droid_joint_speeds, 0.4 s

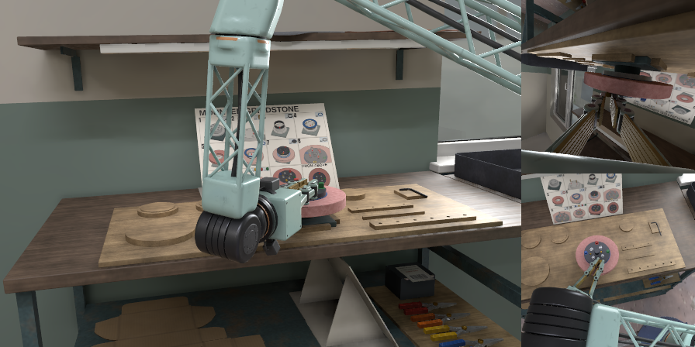R joints -70 56 118 -69 92 -6, 513 396 113, 75 -66 0, 66 75 0, 12. Torso joints 25. Base. Camera -510 732 381, 95 -21 -21, -23 -97 -3

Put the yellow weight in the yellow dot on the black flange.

[0.00, 0.01, 0.00, 0.00, 0.00, 0.01, 0.87, 0.000, 0.000, 0.000, 0.000]
